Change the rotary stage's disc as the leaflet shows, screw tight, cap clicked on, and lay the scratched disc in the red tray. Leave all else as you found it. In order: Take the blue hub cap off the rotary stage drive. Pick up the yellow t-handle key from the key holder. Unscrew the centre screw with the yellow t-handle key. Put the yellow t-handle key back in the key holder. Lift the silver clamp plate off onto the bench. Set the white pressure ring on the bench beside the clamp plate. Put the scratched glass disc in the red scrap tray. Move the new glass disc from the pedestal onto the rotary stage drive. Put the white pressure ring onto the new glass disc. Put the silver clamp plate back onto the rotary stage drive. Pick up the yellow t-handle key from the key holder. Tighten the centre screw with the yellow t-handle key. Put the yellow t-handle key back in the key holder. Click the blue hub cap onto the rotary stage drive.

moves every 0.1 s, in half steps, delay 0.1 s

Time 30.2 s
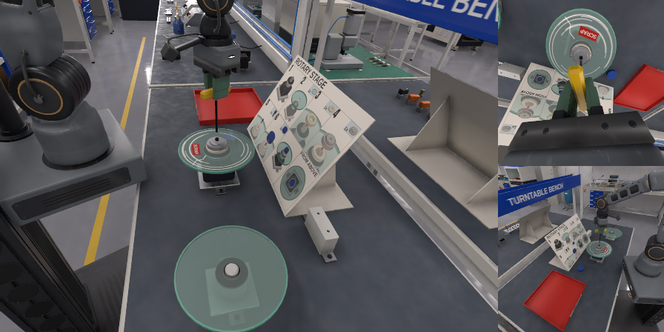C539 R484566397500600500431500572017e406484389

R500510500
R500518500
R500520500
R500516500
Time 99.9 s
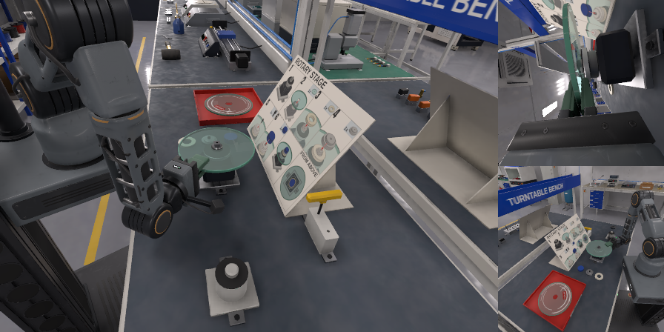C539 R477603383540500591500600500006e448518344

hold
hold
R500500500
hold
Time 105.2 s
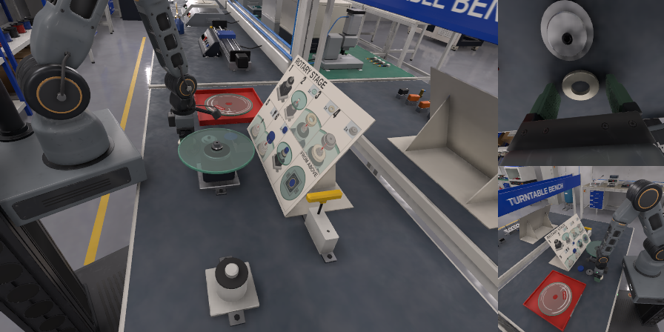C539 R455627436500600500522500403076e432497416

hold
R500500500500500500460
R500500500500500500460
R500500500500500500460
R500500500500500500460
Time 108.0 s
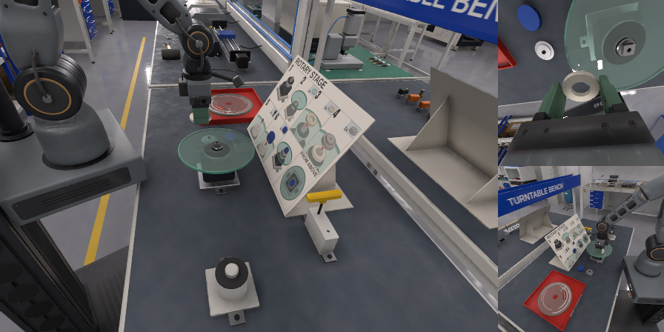C539 R472591412499600501522501403057e411484392

R562512417
R542526444
R520536471
R507526492
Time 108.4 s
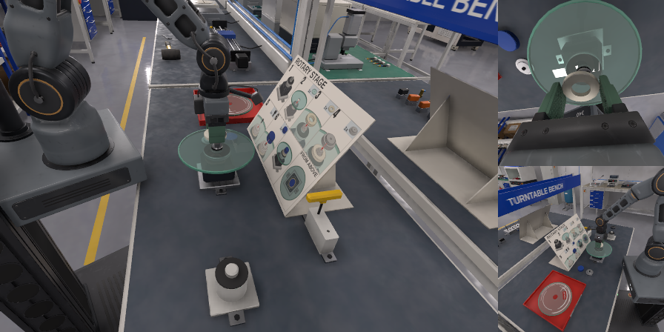C539 R483595397499600501522501403057e420486390

R501510498
hold
hold
hold
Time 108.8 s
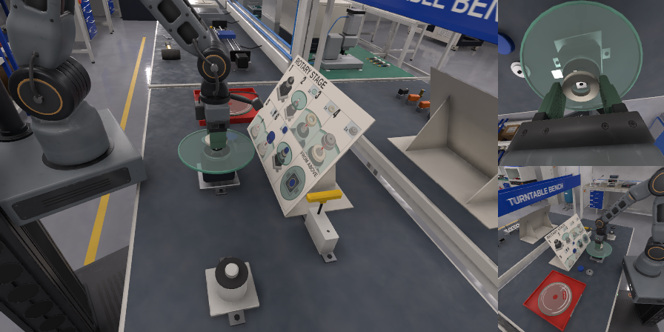C539 R483597397500600500522500403057e423487390

R503504499
R503508499
R500510500
R500508500
R500508500
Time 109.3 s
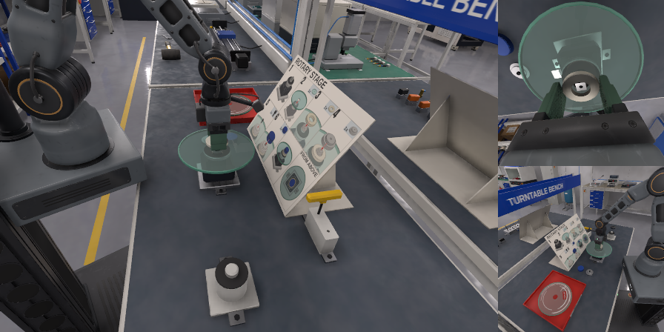C539 R483598397500600500522500403057e424488390

R500508500
R500506500
R500506500
R500506500
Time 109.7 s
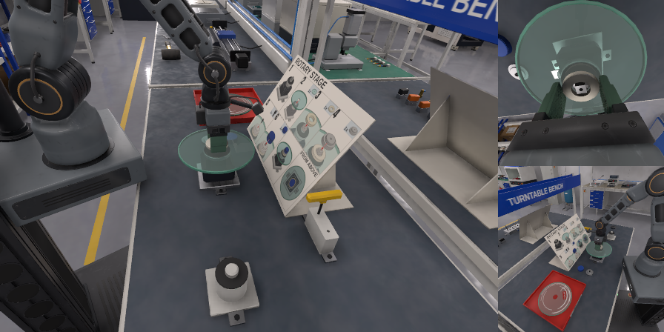C539 R483600397500600500522500403057e426488391

R500506500
R500504500
R500504500
R500504500
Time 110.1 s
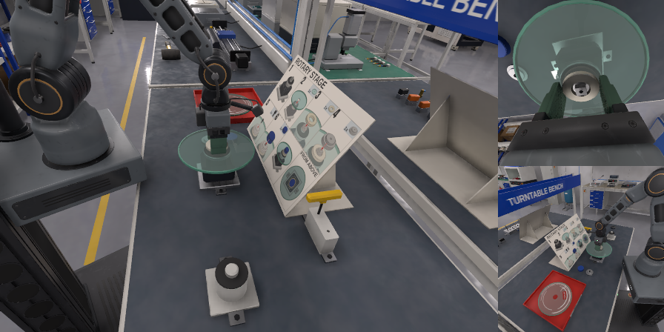C539 R483601397500600500522500403057e426488391

R500504500500500500519
hold
R500502500
hold
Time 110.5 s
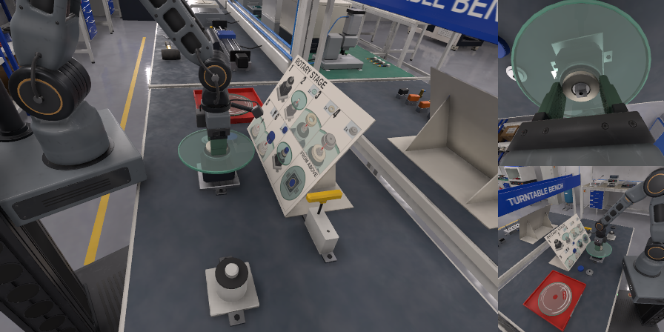C539 R483602397500600500522500403057e427489391

hold
hold
hold
hold
R500478500
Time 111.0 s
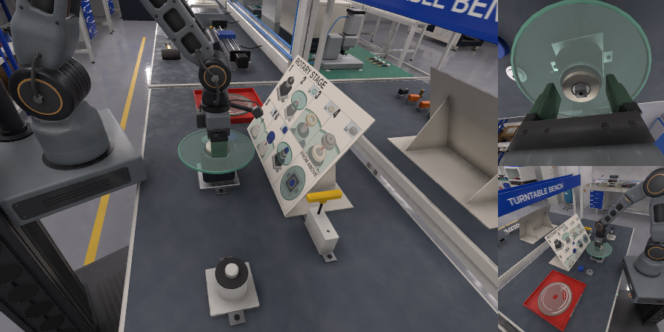C539 R483602397500600500522500403076e427489391

R499454504500500500493
R494438519
R490438541
R483460569
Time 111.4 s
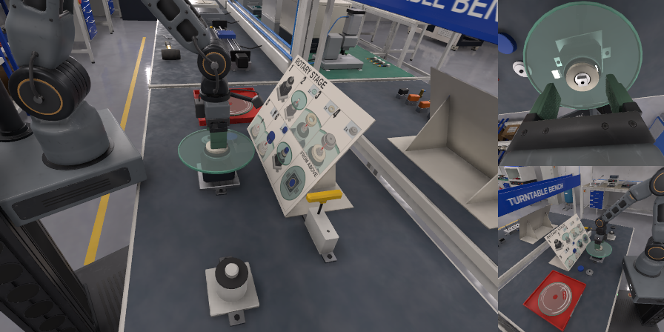C539 R483594398500600500522500403076e421487391

R476488592
R474502602
R474506602
R474510602
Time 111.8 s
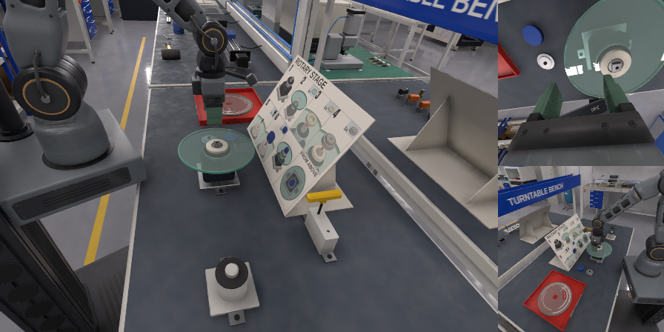C539 R479589416500600500522500403069e416486394

R476520598
R480548582
R485574559
R492590531
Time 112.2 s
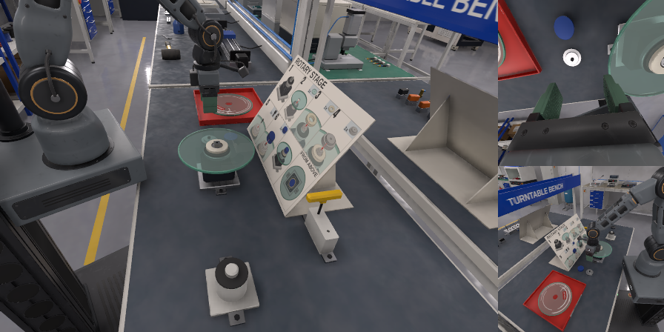C539 R473594436500600499522499403069e420487401

R497590512
R499572502
R500552500
R500526500
